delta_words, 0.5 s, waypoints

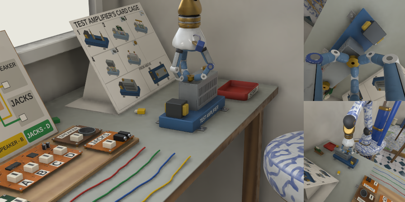R 94 390 1334, 0 100 1, -96 0 28, 18, tips 0 -21 132, 12 9 132, -13 8 131. Camera 503, -1 32 95, 100 2 0

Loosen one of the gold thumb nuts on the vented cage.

R right 2 up 1 near 3 ccw 69 close 15t500507496i491493493m508494494
